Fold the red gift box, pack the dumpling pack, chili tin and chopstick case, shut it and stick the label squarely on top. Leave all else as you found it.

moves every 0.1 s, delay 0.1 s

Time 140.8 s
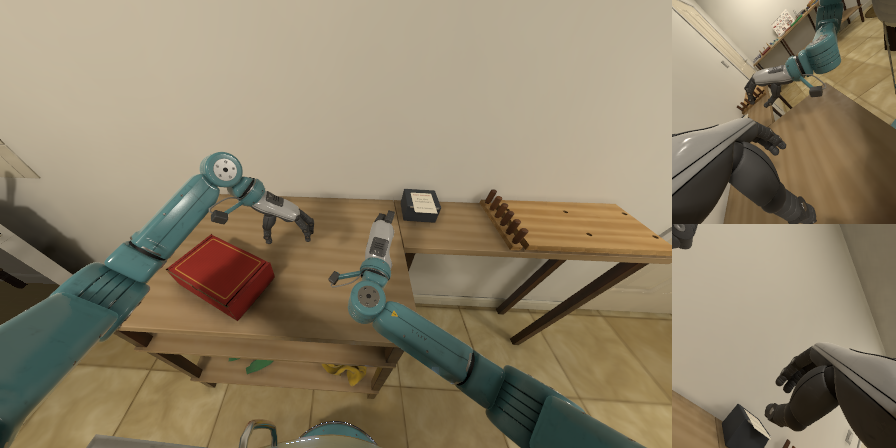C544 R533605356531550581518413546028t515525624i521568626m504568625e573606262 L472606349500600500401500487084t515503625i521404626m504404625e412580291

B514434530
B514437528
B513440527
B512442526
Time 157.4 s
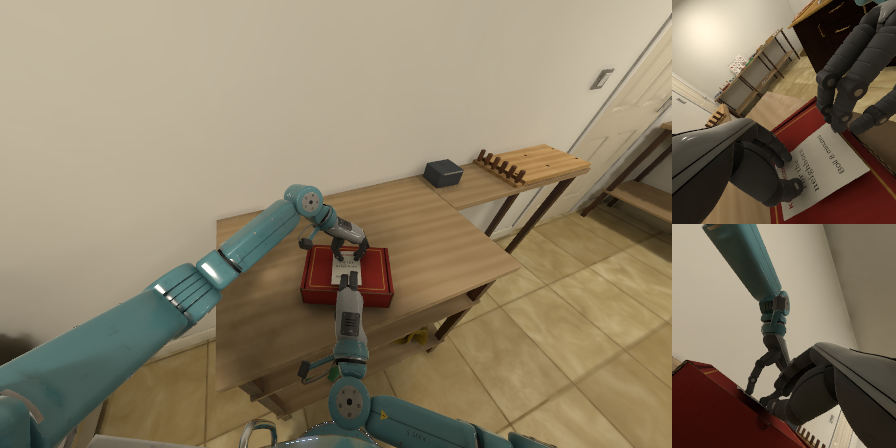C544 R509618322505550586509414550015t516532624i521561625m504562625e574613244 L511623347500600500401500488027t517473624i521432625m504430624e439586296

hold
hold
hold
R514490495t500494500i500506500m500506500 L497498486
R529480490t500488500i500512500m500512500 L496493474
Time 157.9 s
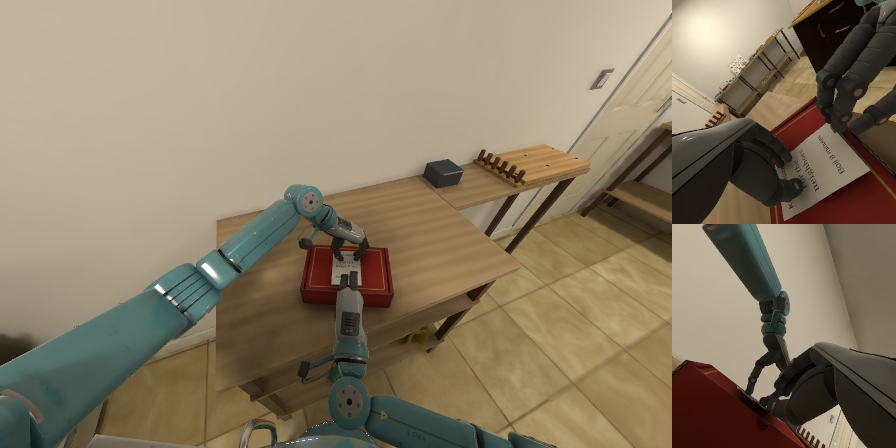C544 R509618322505550586509414550015t516532624i521561625m504562625e574613244 L511623347500600500401500488027t517473624i521432625m504430624e439586296

R540480490t500486500i500514500m500514500e540491493 L498498477t500502500
R544486493e543487494 L499507486t500502500i500499500
R546489497e544484492 L499503481
R546490497e543482490 L498494472
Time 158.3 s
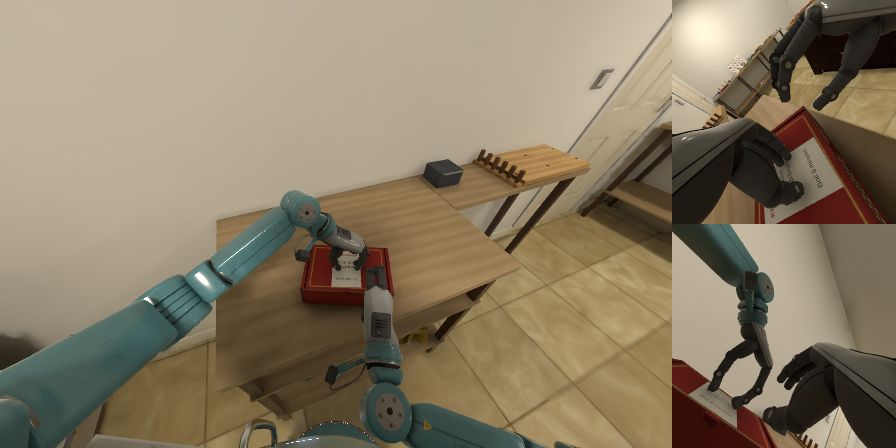C544 R524611318505550586509414550041t515519624i521575625m504575625e590610241 L510623338500600500401500488034t515477624i521429626m504428625e434590292

R545489495e542478490 L498499476
R545489495 L498506488
R546490497 L493489498
R543491497 L484468502
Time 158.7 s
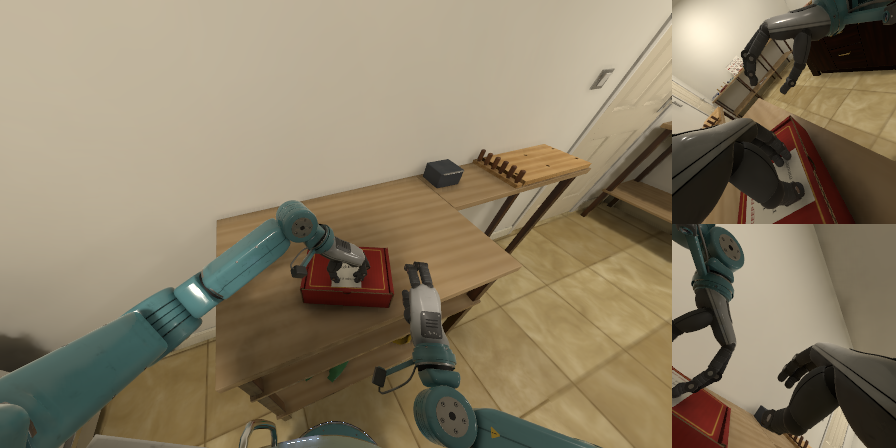C544 R544606316505550586509414550044t515517624i521576625m504577625e608600237 L509623330500600500401500488035t515478624i521428626m504428625e430593288

R526493498 L469466505
R509498499 L456476507
L450483508
L450484508
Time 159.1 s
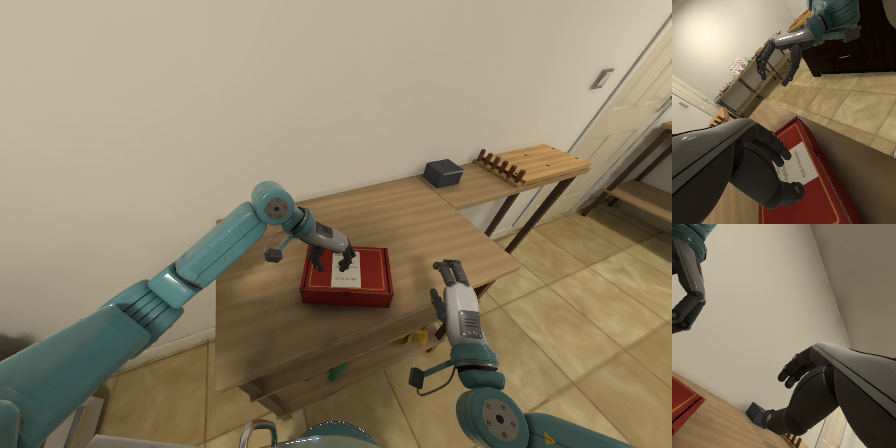C544 R556603316505550586509414550044t515517624i521576625m504577625e618591233 L497611331500600500401500488035t515478624i521428626m504428625e421589289

L450484507
L450484507
L450485508
L453486508
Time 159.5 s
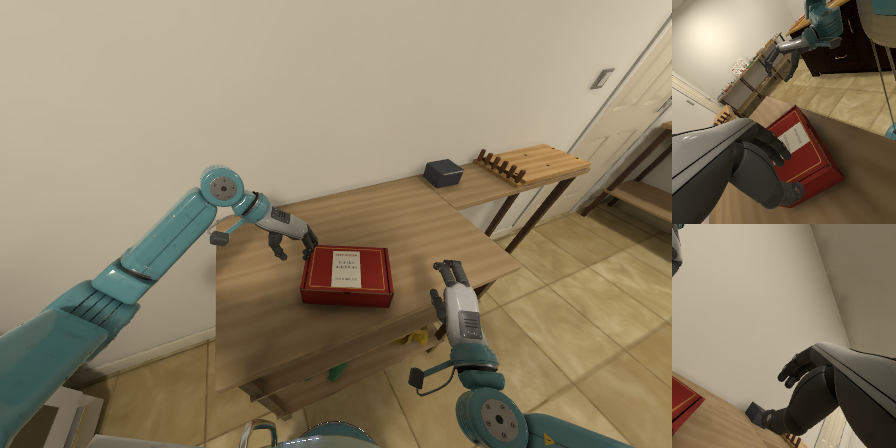C544 R556603315505550586509414550044t515517624i521576625m504577625e618591233 L475604334500600500401500488035t515478624i521428626m504428625e407584286

L471491505
L490497501
hold
L501500500
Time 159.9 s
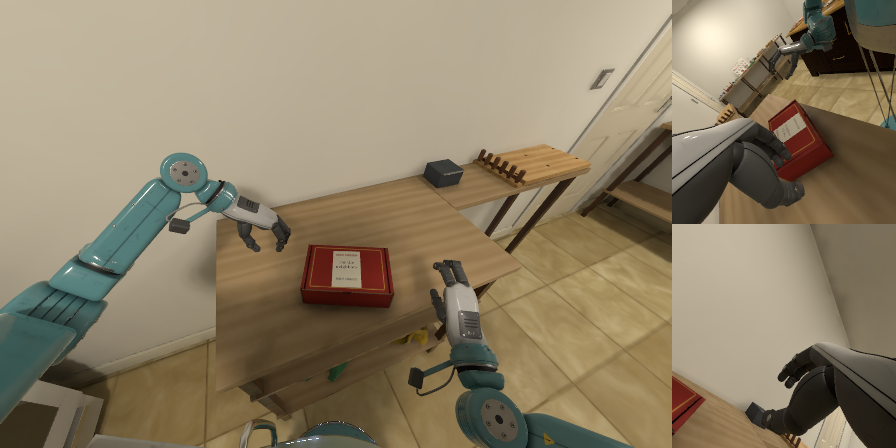C544 R556603315505550586509414550044t515517624i521576625m504577625e618591233 L462600336500600500401500488035t515478624i521428626m504428625e401580283

hold
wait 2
R500500499
hold
hold
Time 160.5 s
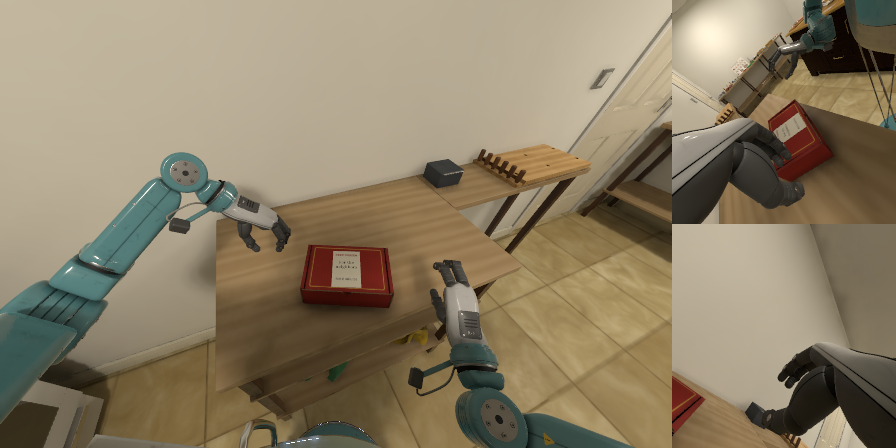C544 R556603315505550586509414550044t515517624i521576625m504577625e618591233 L462600336500600500401500488035t515478624i521428626m504428625e401580284

hold
hold
hold
hold
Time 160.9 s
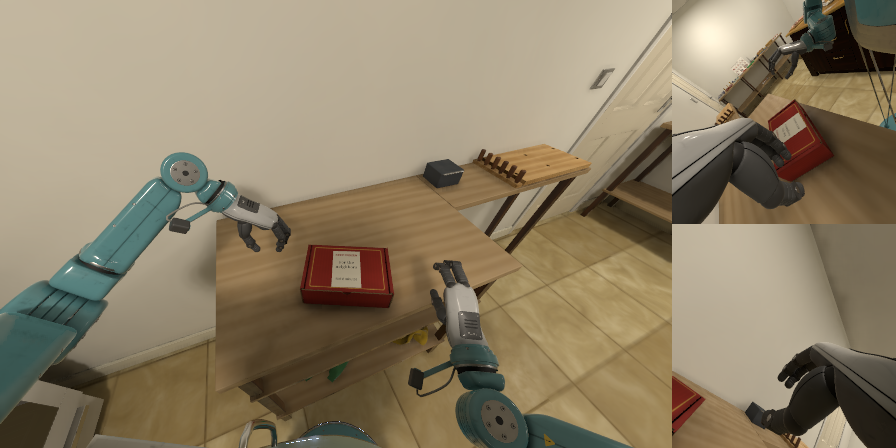C544 R556603315505550586509414550044t515517624i521576625m504577625e618591233 L462600336500600500401500488035t515478624i521428626m504428625e401580284

hold
hold
hold
hold
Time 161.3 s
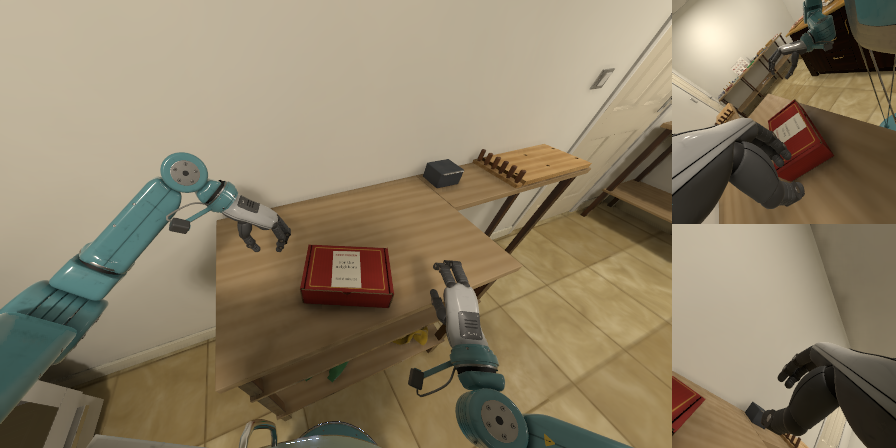C544 R556603315505550586509414550044t515517624i521576625m504577625e618591233 L462600336500600500401500488035t515478624i521428626m504428625e401580284

done
